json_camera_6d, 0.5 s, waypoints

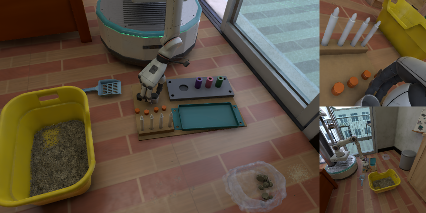R -33 -54 1135, -5 62 78, -68 56 -48, 42, tips 21 34 176, 34 98 178, 9 96 177, -14 57 86, -30 57 78. Base. Camera 895, 4 -62 -78
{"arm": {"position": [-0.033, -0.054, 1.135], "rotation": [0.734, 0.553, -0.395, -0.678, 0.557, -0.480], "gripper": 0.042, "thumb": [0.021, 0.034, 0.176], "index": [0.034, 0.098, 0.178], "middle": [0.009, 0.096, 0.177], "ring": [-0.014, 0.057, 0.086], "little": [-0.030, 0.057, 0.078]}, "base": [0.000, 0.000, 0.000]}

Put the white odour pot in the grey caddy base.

{"arm": {"position": [0.005, -0.090, 1.116], "rotation": [0.737, 0.550, -0.393, -0.674, 0.558, -0.484], "gripper": 0.027, "thumb": [0.023, 0.048, 0.173], "index": [0.033, 0.090, 0.177], "middle": [0.009, 0.091, 0.176], "ring": [-0.015, 0.059, 0.080], "little": [-0.030, 0.059, 0.072]}, "base": [0.000, 0.000, 0.000]}
